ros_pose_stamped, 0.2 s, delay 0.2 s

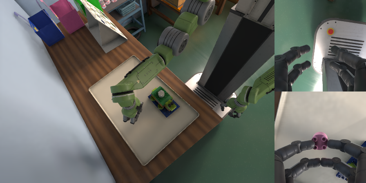R 607 -108 830, 1 0 -100, -89 -45 -1, 21, tips 18 -17 131, 18 20 131, -18 7 128, -18 -7 128. L 125 192 559, 0 0 -100, 11 -99 0, 40, tips 18 28 146, 18 -28 146, -18 -28 146, -18 28 146. Base. Camera 640 134 1516, -16 -43 -89, -76 62 -17
right_pose: {position: {x: 0.6074, y: -0.1077, z: 0.8296}, orientation: {x: -0.853, y: 0.522, z: -0.005, w: 0.005}}
right_gripper: {position: 0.0205}
right_thumb: {thumb_x: 0.0182, thumb_y: -0.0167, thumb_z: 0.1309}
right_index: {index_x: 0.0184, index_y: 0.0198, index_z: 0.1311}
right_middle: {middle_x: -0.0184, middle_y: 0.0071, middle_z: 0.1277}
right_ring: {ring_x: -0.0184, ring_y: -0.0069, ring_z: 0.1277}
left_pose: {position: {x: 0.1249, y: 0.1922, z: 0.5592}, orientation: {x: 0.998, y: 0.055, z: -0.001, w: 0.001}}
left_gripper: {position: 0.0396}
left_thumb: {thumb_x: 0.0184, thumb_y: 0.0279, thumb_z: 0.1462}
left_index: {index_x: 0.0184, index_y: -0.0277, index_z: 0.1464}
left_middle: {middle_x: -0.0184, middle_y: -0.0277, middle_z: 0.1464}
left_ring: {ring_x: -0.0184, ring_y: 0.0277, ring_z: 0.1464}
base: {forward: 0.0000, left: 0.0000, turn_left: 0.000}

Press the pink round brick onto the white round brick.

right_pose: {position: {x: 0.5117, y: -0.0836, z: 0.8830}, orientation: {x: -0.768, y: 0.641, z: -0.001, w: -0.002}}
right_gripper: {position: 0.0055}
right_thumb: {thumb_x: 0.0181, thumb_y: -0.0087, thumb_z: 0.1269}
right_index: {index_x: 0.0184, index_y: 0.0078, index_z: 0.1254}
right_middle: {middle_x: -0.0184, middle_y: 0.0018, middle_z: 0.1248}
right_ring: {ring_x: -0.0184, ring_y: -0.0015, ring_z: 0.1248}
left_pose: {position: {x: 0.1247, y: 0.1922, z: 0.5592}, orientation: {x: 0.998, y: 0.055, z: -0.001, w: 0.001}}
left_gripper: {position: 0.0401}
left_thumb: {thumb_x: 0.0184, thumb_y: 0.0282, thumb_z: 0.1462}
left_index: {index_x: 0.0184, index_y: -0.0282, index_z: 0.1464}
left_middle: {middle_x: -0.0184, middle_y: -0.0282, middle_z: 0.1464}
left_ring: {ring_x: -0.0184, ring_y: 0.0282, ring_z: 0.1464}
